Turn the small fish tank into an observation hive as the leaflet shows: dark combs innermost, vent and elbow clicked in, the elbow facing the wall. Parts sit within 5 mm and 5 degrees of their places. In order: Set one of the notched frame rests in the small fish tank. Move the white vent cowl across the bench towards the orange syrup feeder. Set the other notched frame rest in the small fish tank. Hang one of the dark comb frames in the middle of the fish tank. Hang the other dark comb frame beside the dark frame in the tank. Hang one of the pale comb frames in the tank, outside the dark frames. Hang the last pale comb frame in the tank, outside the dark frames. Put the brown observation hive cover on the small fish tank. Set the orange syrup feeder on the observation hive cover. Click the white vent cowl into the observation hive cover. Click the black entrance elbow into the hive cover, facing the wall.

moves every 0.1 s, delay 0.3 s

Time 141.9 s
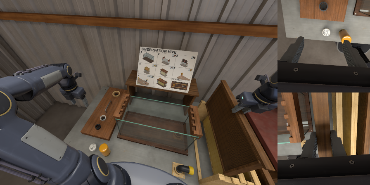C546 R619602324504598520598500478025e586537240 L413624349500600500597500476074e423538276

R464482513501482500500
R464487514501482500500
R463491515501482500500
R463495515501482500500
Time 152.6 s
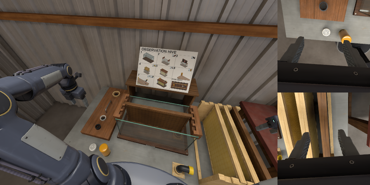C546 R665634313505598520597500476054e606551253 L413624349500600500597500476074e423538276

R499534499
R499529500
R499525500501500499500
R500522499
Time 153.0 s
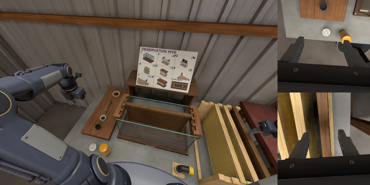C546 R665648313505598520597500477054e610555256 L413624349500600500597500476074e423538276

R500521499
R500518499
R499511499
hold
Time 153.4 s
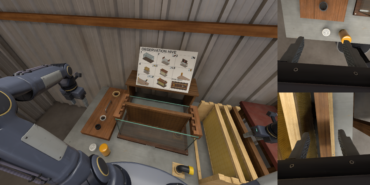C546 R665659313505598520597500476054e613559258 L413624349500600500597500476074e423538276

hold
R500499499500500500460
R500499499500500500460
R499499499500500500460
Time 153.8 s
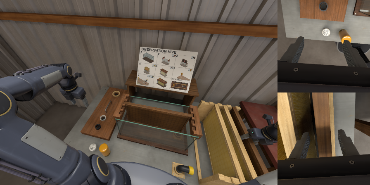C546 R665663313505598520597500476054e614560258 L413624349500600500597500476074e423538276

hold
hold
R500499499500500500462
hold
hold
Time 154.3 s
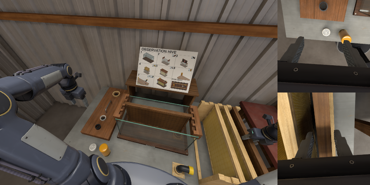C546 R665663313506598520597499476025e614560258 L413624349500600500597500476074e423538276

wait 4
R499499500
hold
hold
R499488500
R499476500
R500463500
R499455499
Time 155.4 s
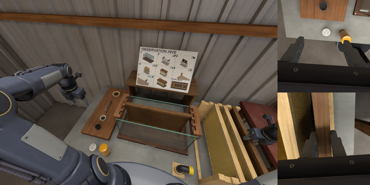C546 R664662313505598520597500476025e613560258 L413624349500600500597500476074e423538276

R499448499
R500444500
R500444500
R500444500
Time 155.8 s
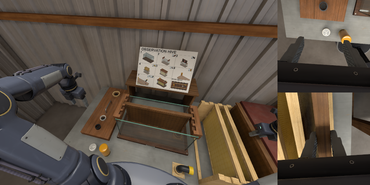C546 R664644313505598520597500476025e608553255 L413624349500600500597500476074e423538276

R500445499
R499444499
R499444499
R497445500
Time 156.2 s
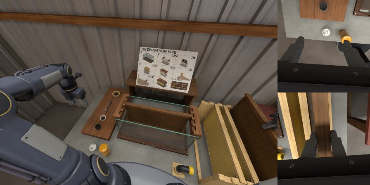C546 R664621313505598519597500477025e603548252 L413624349500600500597500476074e423538276

R486450504501496499500
R472458508501491499500
R460468510502487500500
R453477512501485500500
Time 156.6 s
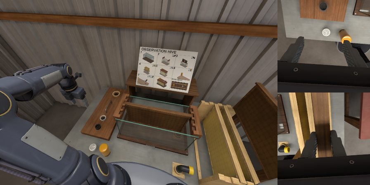C546 R662599314505598519598500479025e599546251 L413624349500600500597500476074e423538276

R448483513501484500500
R447488513500484500500
R446492513501483501500
R445494514500483501500
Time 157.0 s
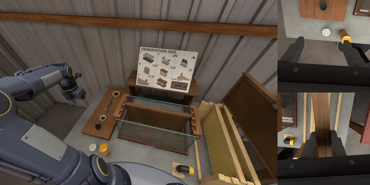C546 R643589319501598521600499500025e593541247 L413624349500600500597500476074e423538276

R447495513500483500500
R447496513500483500500
R447497513501483501500
R445497513501483501500
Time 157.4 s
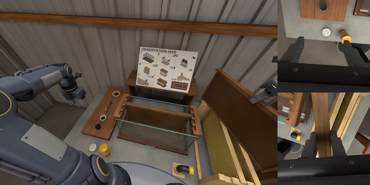C546 R620587325496598520597499525025e588539244 L413624349500600500597500476074e423538276

R446497512501483500500
R448497512500483500500
R447498513500482500500e503503514
R447498513500483500500
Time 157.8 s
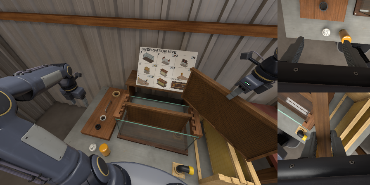C546 R597586331490598519587499549025e587538244 L413624349500600500597500476074e423538276

R448498512500483501500
R447498512500482501500
R448498512501483500500
R447498512501483500500
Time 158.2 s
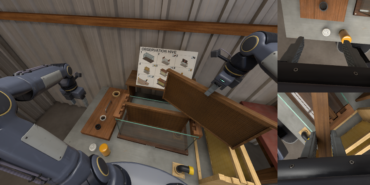C546 R574586337486598515571500570025e587539251 L413624349500600500597500476074e423538276

R448499512500482500500
R447501512500482500500
R449504512500483501500
R452505511500484501500
